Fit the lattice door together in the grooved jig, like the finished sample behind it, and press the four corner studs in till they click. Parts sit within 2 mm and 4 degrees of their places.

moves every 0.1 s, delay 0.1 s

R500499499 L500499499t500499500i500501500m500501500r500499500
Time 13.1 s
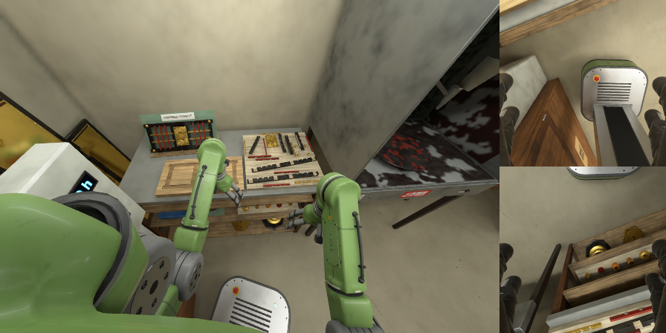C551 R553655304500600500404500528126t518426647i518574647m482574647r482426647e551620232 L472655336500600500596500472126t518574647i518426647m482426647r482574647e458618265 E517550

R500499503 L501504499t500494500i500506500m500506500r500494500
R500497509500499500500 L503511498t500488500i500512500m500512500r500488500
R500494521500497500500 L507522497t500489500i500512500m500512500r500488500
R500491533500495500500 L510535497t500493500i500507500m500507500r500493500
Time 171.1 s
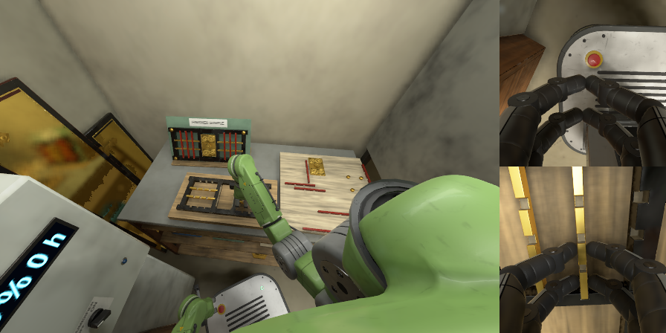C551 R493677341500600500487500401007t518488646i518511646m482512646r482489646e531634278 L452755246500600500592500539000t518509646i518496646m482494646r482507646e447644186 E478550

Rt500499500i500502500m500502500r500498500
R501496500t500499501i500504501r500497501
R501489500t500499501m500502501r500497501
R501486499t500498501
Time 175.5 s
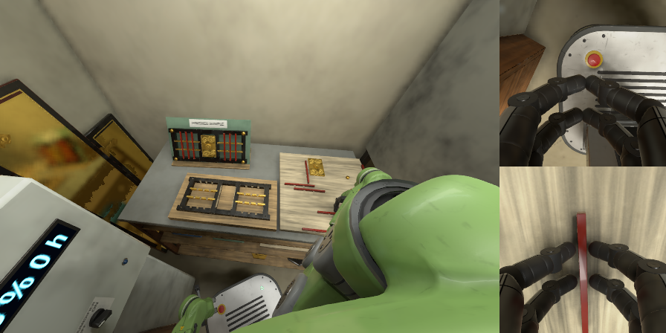C551 R601680329500600500489500401009t518487646i518512647m482512647r482487646e550629272 L452756246500600500592500539000t518509646i518496646m482494646r482507646e447644187 E478550

Rt500504500i500495500m500495500
Rt500501500i500498500m500499500r500501500
R500500500t500510495i500484492m500484492r500515492
R500497500t500520488i500470481m500470481r500530482
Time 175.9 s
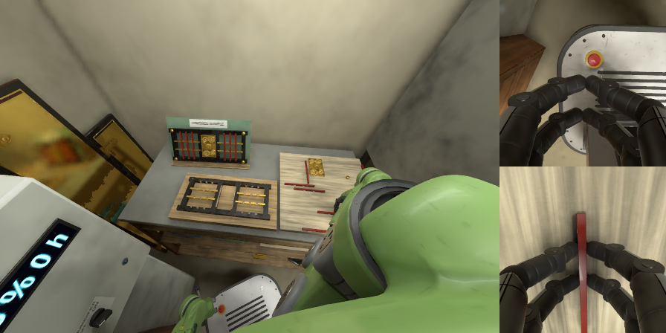C551 R601680329500600500489500401006t518489647i518511647m482511647r482489647e550629273 L452756246500600500592500539000t518509646i518496646m482494646r482507646e447644187 E478550

R499491500t500527483i500461472m500462472r500538473
R495483501500502500500i500463474m500463474r500537475
R489478502500505499500t500525485
R476481505500512498500m500464476r500536476
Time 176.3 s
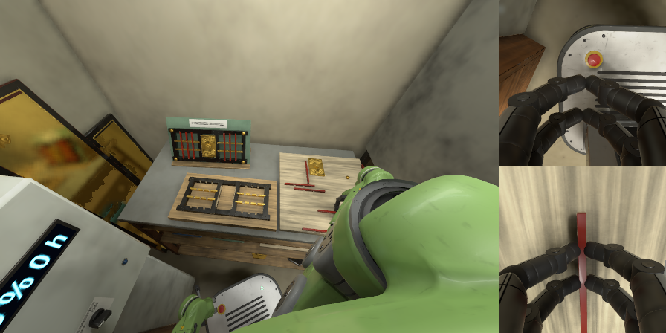C551 R600676329500600500488500401001t518491645i518509646m482508645r482491645e550628272 L452756246500600500592500539000t518509646i518496646m482494646r482507646e447644187 E478550

R463487509500519498500
R454492515499524498500
R450496521499526497500
R448498523500527497500
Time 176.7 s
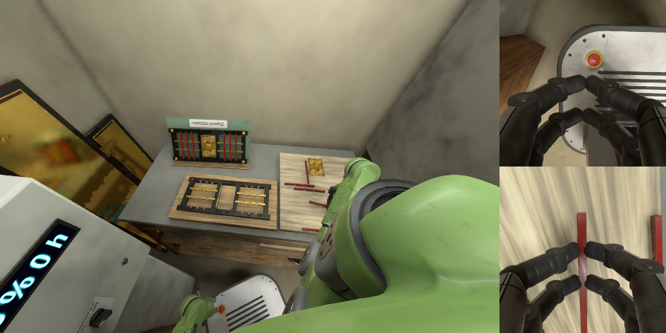C551 R584670334504600499460501408001t518491645i518509646m482508645r482491645e545628270 L452756246500600500592500539000t518509646i518496646m482494646r482507646e447644187 E478550

R447500521501526497500
R446500516502525497500
R444500512502525497500e493497500 Le500501500
R444499507502525498500e494494499
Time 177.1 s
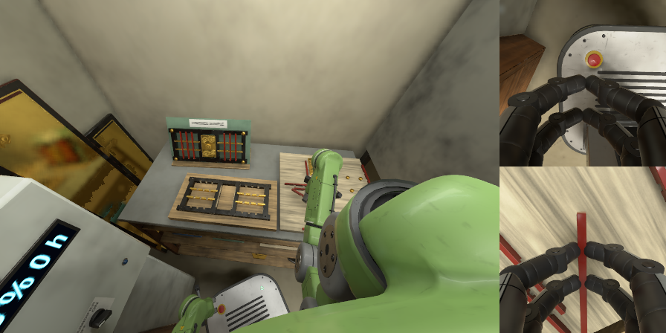C551 R565670341509600498433505426001t518491645i518509646m482508645r482491645e543631270 L452756246500600500592500539000t518509646i518496646m482494646r482507646e447644187 E478550

R443500502502524498500e494492499 Le500501500
R443500497502524497500e494492498 Le500501500
R444500493502525497500e494494499
R444500491503526497500e494497501
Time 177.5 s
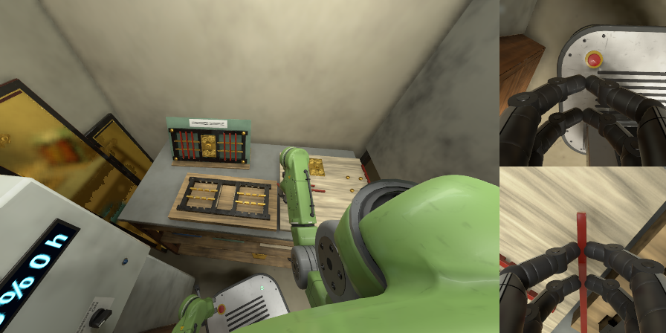C551 R539670342515599497410512458001t518491645i518509646m482508645r482491645e540627270 L452756246500600500592500539000t518509646i518496646m482494646r482507646e447644187 E478550

R444501491504527497500e492494505 L500500499e500500500
R446503494504527497500e490493510 Le500500499
R451505497503525498500e487495514
R462504500502518499500e488497514
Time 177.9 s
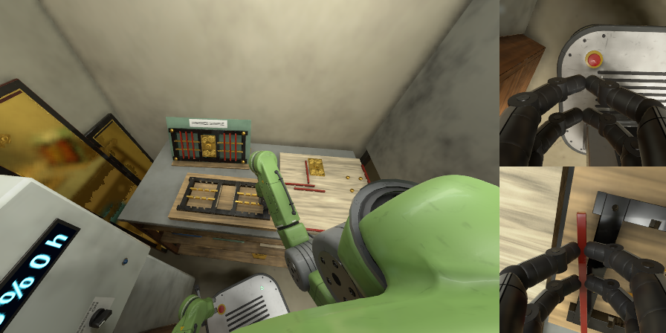C551 R517671339519598496402519495001t518491645i518509646m482508645r482491645e536624274 L452756246500600500592500539000t518509646i518496646m482494646r482507646e447644187 E478550

R475504501502512499500e491500510
R489502501e495501505
R497500500e499501502
R500499500500500501500e500500500
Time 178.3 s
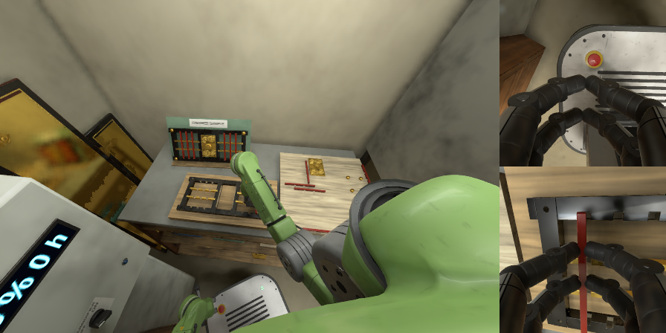C551 R508672339520598496403521510001t518491645i518509646m482508645r482491645e533624276 L452756245500600500592500539000t518509646i518496646m482494646r482507646e447644186 E478550

hold
R501500500
hold
hold
hold
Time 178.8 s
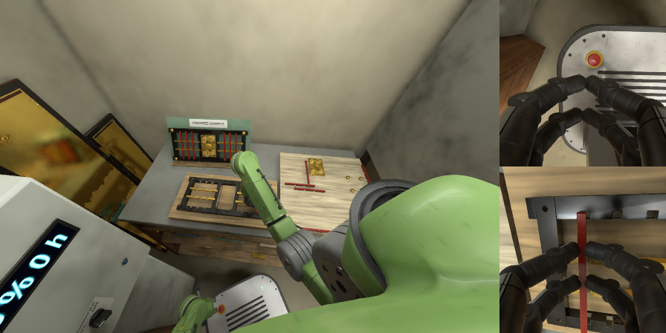C551 R508672339520598496403520510001t518491645i518509646m482508645r482491645e533624276 L452756246500600500592500539000t518509646i518496646m482494646r482507646e447644186 E478550

R501500499
hold
hold
Lt500497499
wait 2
R501501500500499500500
R501503500e501499499
R500505499e501499499
R500505500e500499500
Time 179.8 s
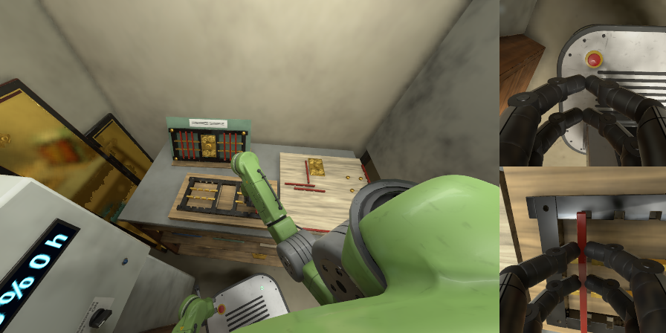C551 R508673339520598496403520509001t518491645i518509646m482508645r482491645e533625276 L452756246500600500592500539000t518508646i518496646m482494646r482507646e447644187 E478550

R501503502 Lt500498499
R501501504
R500501502502499500500
R498501500
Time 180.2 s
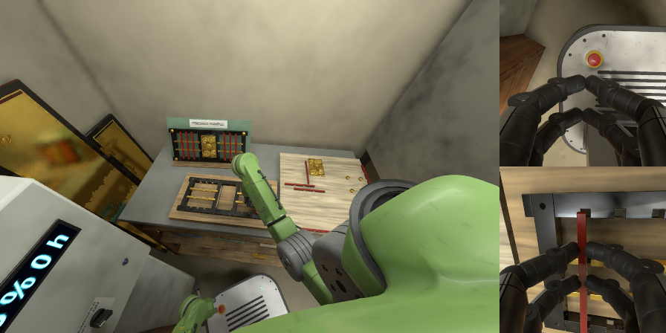C551 R508675340520598495403520509001t518491645i518509646m482508645r482491645e533625276 L452757245500600500592500539000t518509646i518496646m482494646r482507646e447644187 E478550

R497501500
R498501500501500503500
R501502500502500508500
R503503499502500513500
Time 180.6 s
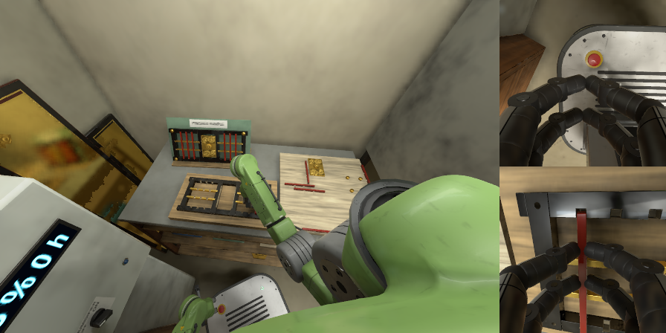C551 R507675340519598498402519509001t519491645i518508646m482508645r482491645e533626276 L452756246500600500592500539000t518509646i518496646m482494646r482507646e447644187 E478550

R504503499502500514500
R504503498501500511500
R502502498500500506500
R501501497
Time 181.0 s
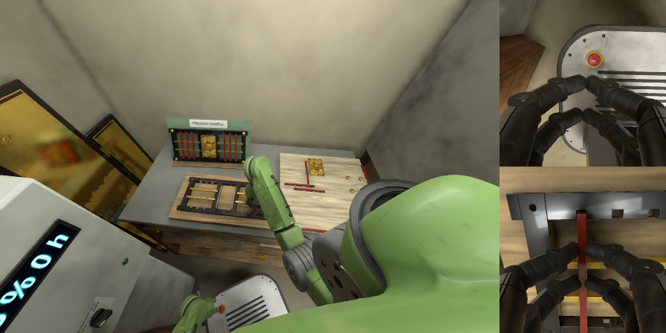C551 R508676340502600500400502509001t519491645i518509646m482508645r482491645e537630271 L452756246500600500592500539000t518509646i518496646m482494646r482507646e447644187 E478550

R501500497
R500501497
R500501496
R500502497
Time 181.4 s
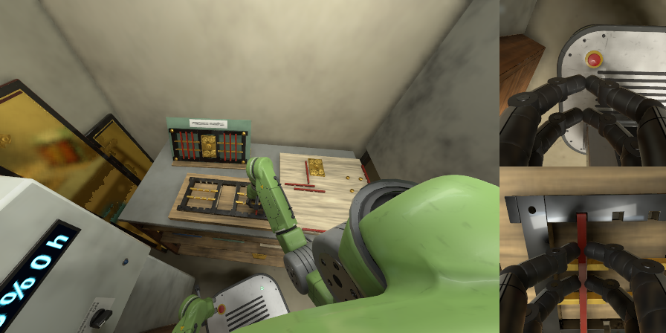C551 R508677339500600500400500509001t518491645i518509646m482508645r482491645e538631270 L452756245500600500592500539000t518509646i518496646m482494646r482507646e447644187 E478550

R501504499
R501504501
hold
hold
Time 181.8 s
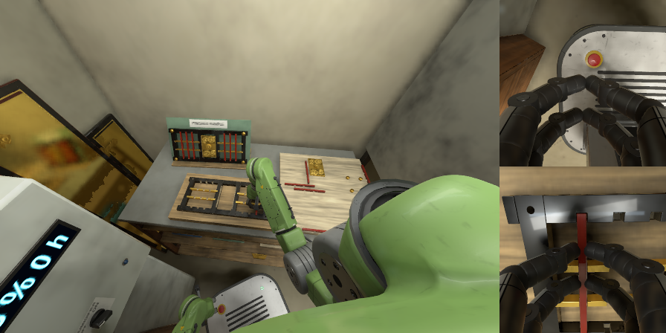C551 R508678339500600500400500509001t518491645i518509646m482508645r482491645e538631270 L452756246500600500592500539000t518509646i518496646m482494646r482507646e447644187 E478550

hold
Rt500513493i500479489m500480490r500520490
Rt500501500i500499500m500499500r500501500
Rt500499500i500501500m500501500r500499500
Rt500499500i500501500m500501500r500499500
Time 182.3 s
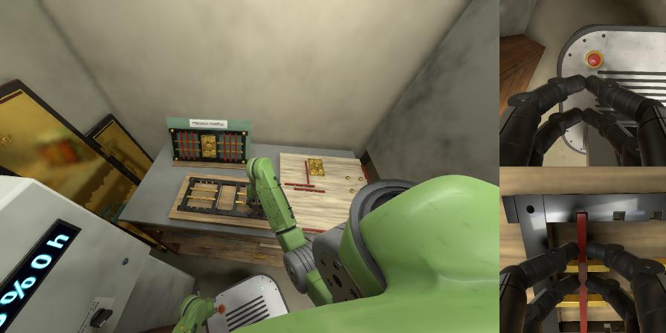C551 R508678339500600500400500509004t518490646i518510646m482510646r482490646e538631270 L452756246500600500592500539000t518509646i518496646m482494646r482507646e447644187 E478550

Rt500498499i500501499m500501499r500499499
Rt500498499i500502499m500502499r500498499
Rt500497500r500498500
Rt500499500r500498500
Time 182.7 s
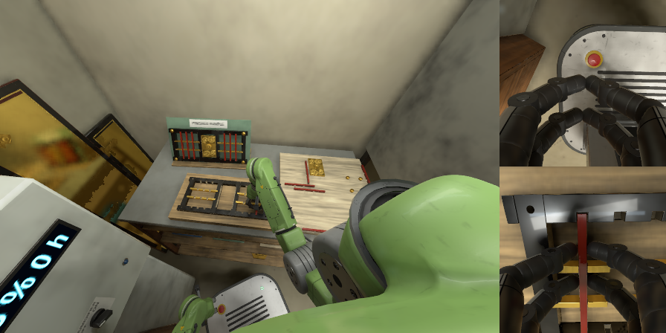C551 R508678339500600500400500509009t518487645i518512646m482512645r482488645e538631270 L452756246500600500592500539000t518509646i518496646m482494646r482507646e447644187 E478550

Rt500499501i500502501m500502501
Rt500499501i500503501m500503501r500498501e500504501
Rt500498501r500498501
R500496500r500498501e499504501
R500490499 Le500499500
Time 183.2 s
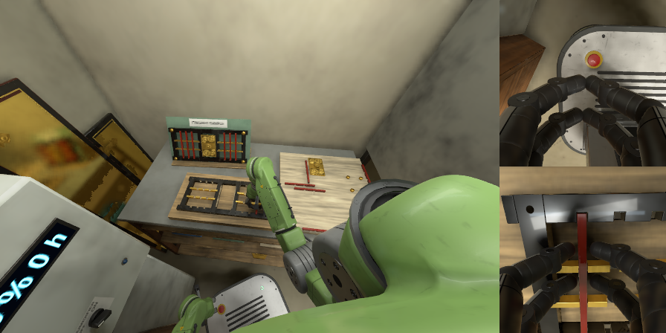C551 R508677339500600500400500509014t518486646i518515646m482515646r482486646e538631270 L452755246500600500592500539000t518509646i518496646m482494646r482507646e447644186 E478550

R501487500
R502488500500499500500t500499500
R508490501500495500500
R517488504500489500500
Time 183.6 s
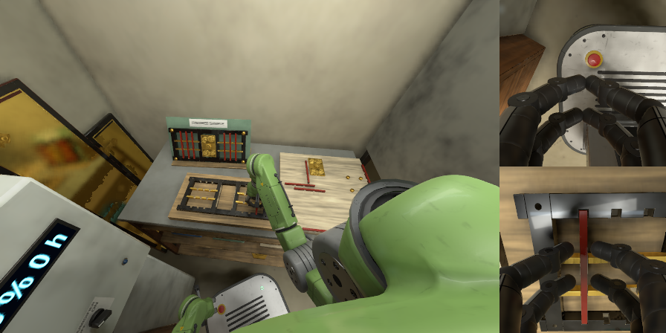C551 R509673339500600500400500508015t518485646i518515646m482515646r482485646e537630271 L452756246500600500592500539000t518509646i518496646m482494646r482507646e447644186 E478550

R529489508500482500500
R540492511500475500500
R548495513500470499500
R551498514500468499500
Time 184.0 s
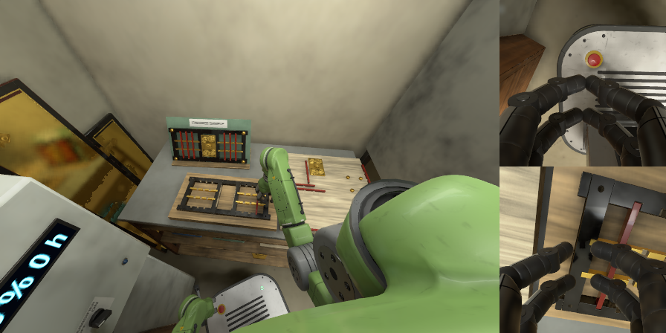C551 R525668344500600500403500474015t518484646i518516646m482515646r482485646e539625271 L452756246500600500592500539000t518509646i518496646m482494646r482507646e447644187 E478550

R551499514500468499500
R551499514501468499500e506495510
R552499514501468499500e507498513
R552500515501468499500e509499517
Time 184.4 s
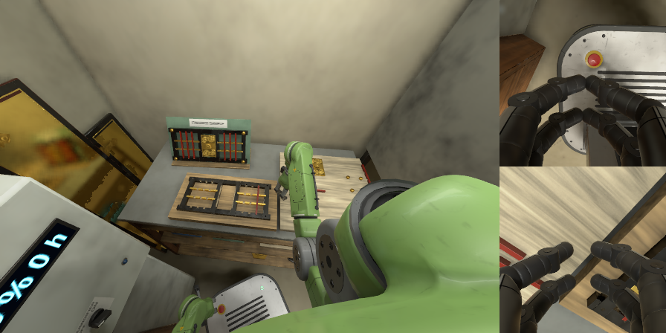C551 R546668350499600500425499434015t518484646i518516646m482515646r482485646e542622275 L452755246500600500592500539000t518509646i518496646m482494646r482507646e447644186 E478550

R552500515500468499500
R551500514500467499500
R550499513501468499500e514496520 Le500499500
R547499513501470499500e515498520
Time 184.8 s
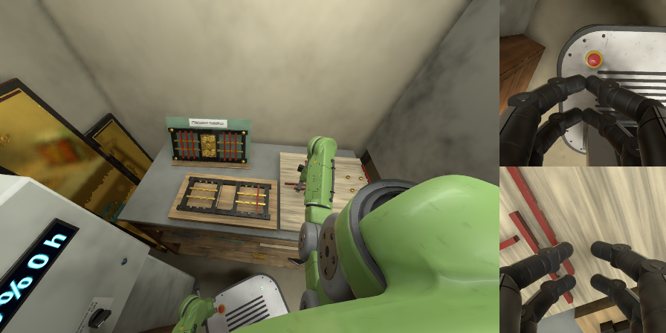C551 R567668356499600499463499407015t518484646i518516646m482515646r482485646e547620283 L452755246500600500592500539000t518509646i518496646m482494646r482507646e447644186 E478550

R539499511501476499500
R528499508501483499500
R516499504501490499500
hold
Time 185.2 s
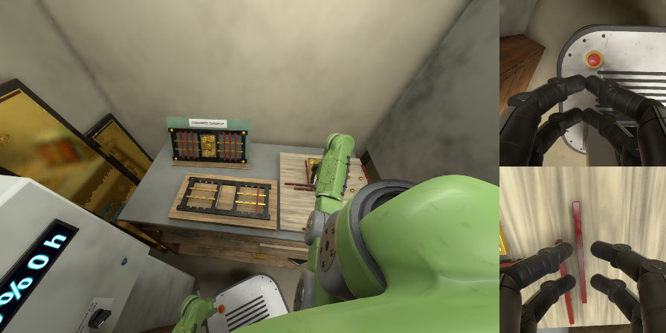C551 R578668359500600500487500401015t518484646i518516646m482515646r482485646e551618288 L452756245500600500592500539000t518509646i518496646m482494646r482507646e447644186 E478550

hold
hold
R500500500500500500500
R499500500
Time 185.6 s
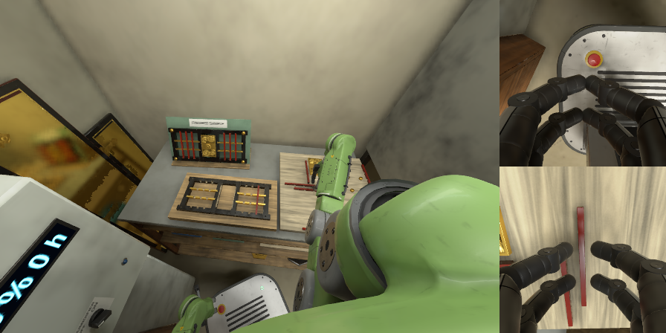C551 R579668360500600500489500401015t518484646i518516646m482515646r482485646e552618289 L452756246500600500592500539000t518509646i518496646m482494646r482507646e447644186 E478550

R493500500
R485501500
R475502499t500503499i500495498m500495498r500505498
R467503499t500501500i500499500m500500501r500500501
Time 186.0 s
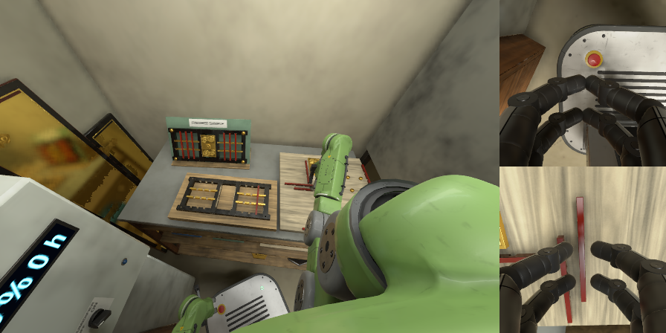C551 R575669360500600500489500401015t518484646i518516646m482515646r482485646e550619288 L452756245500600500592500539000t518509646i518496646m482494646r482507646e447644186 E478550

R462504499t500502499i500496499m500496499r500504499
R462504500t500500501i500502501m500502501r500498501
R462505500i500501501
R463505500i500502501
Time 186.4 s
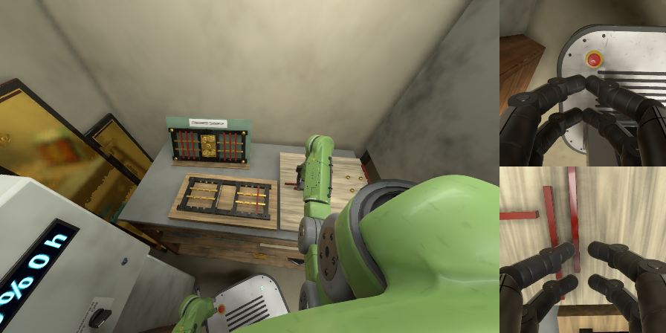C551 R558671360500600500489500401012t518486646i518514646m482514646r482486646e545621285 L452756246500600500592500539000t518509646i518496646m482494646r482507646e447644186 E478550

R468506500
R474507500
R484511499
R493513499
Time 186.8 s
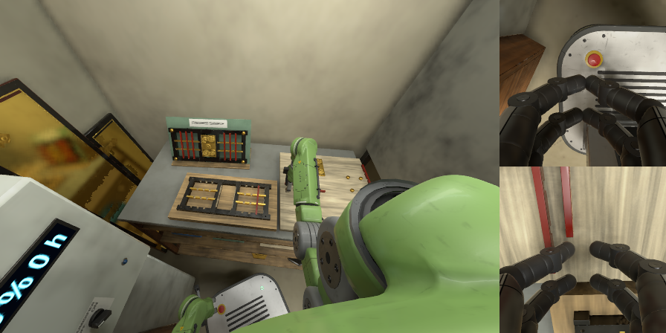C551 R548674360501600500489500401013t518486647i518514647m482515646r482485647e543623284 L452756246500600500592500539000t518509646i518496646m482494646r482507646e447644186 E478550

R499512499
R501508500
R503505499
R506501499
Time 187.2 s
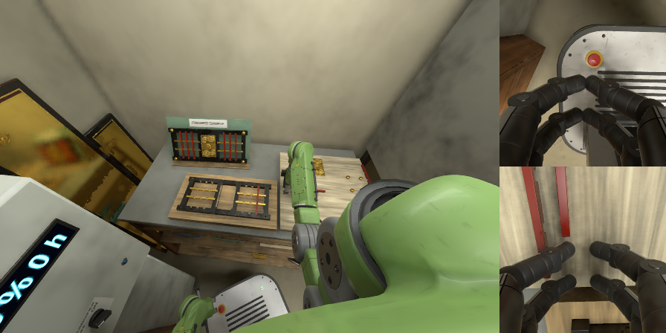C551 R547678360500600500489500401013t518486647i518514647m482515646r482485647e542626283 L452756245500600500592500539000t518509646i518496646m482494646r482507646e447644186 E478550

R509500498
R512499498
R513500498
R513499498
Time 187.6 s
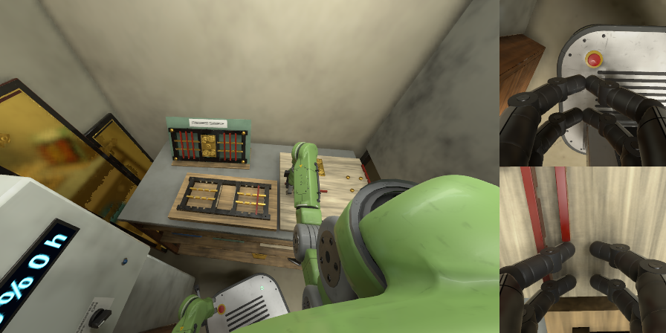C551 R552678359500600500489500401013t518486647i518514647m482515646r482485647e543626283 L452756246500600500592500539000t518509646i518496646m482494646r482507646e447644186 E478550

R510499498
R508499499
R504500499
hold
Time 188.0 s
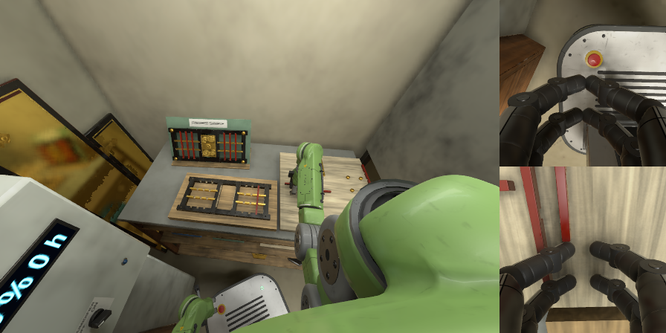C551 R555678359500600500489500401013t518486647i518514647m482515646r482485647e544626283 L452756246500600500592500539000t518509646i518496646m482494646r482507646e447644186 E478550

hold
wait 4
R499499500
hold
R500499499
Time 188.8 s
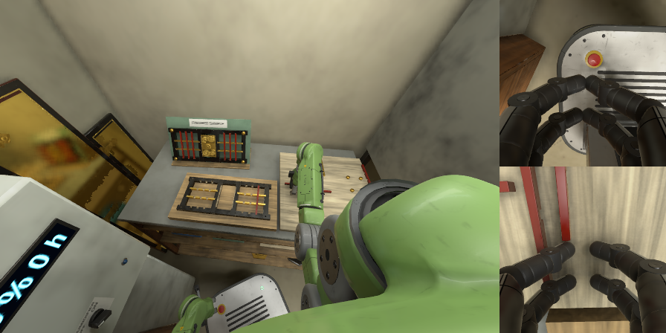C551 R555678359500600500489500401013t518486647i518514647m482515646r482485647e544625283 L452756245500600500592500539000t518509646i518496646m482494646r482507646e447644186 E478550

R500499499
hold
R498498500
R497496500
R498493500
R500491499
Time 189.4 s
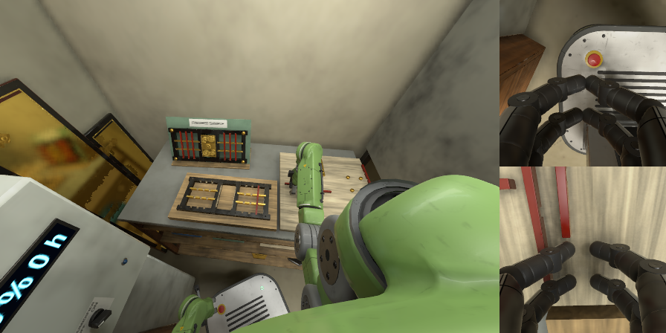C551 R554677359500600500489500401013t518486647i518514647m482515646r482485647e544625283 L452756245500600500592500539000t518509646i518496646m482494646r482507646e447644186 E478550

R504486499
R509482499
R521483499
R532487499t500499500i500501500m500501500
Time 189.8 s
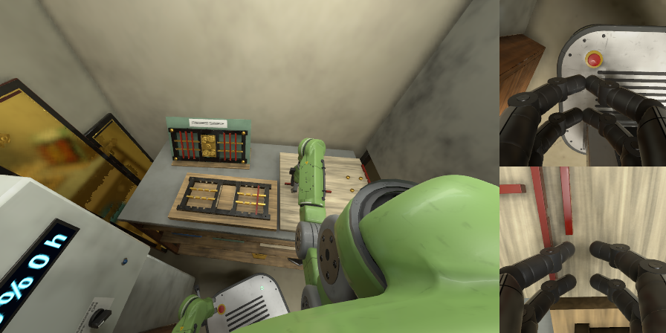C551 R557671359500600500489500401013t518486647i518514647m482515646r482485647e545622284 L452756246500600500592500539000t518509646i518496646m482494646r482507646e447644186 E478550

R543491499
R548495499
R548498499
R544499499
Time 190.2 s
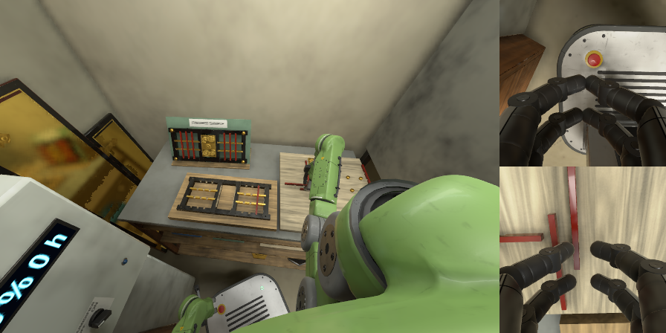C551 R574668359499600500489500401015t518485647i518515647m482515646r482485647e551619288 L452756246500600500592500539000t518509646i518496646m482494646r482507646e447644186 E478550

R533499499
R521499499
R510499499
hold
